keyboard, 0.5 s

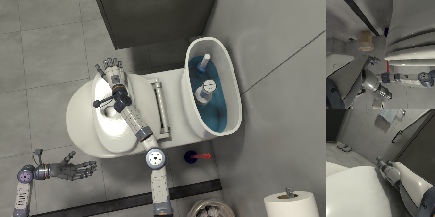R -218 1146 388, -21 87 44, -20 -48 86, 0, tips 64 96 80, 23 80 105, 4 85 112, -13 79 106, -31 69 91. L -302 1083 -1, 83 -36 43, -52 -77 37, 96, tips 15 12 123, 21 -106 124, 4 -106 125, -13 -107 122, -28 -104 102. Camera 1583, 2 98 19, 100 -2 0

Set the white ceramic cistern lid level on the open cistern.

R> d23 f1 s27 e5 index 0 -3 -1
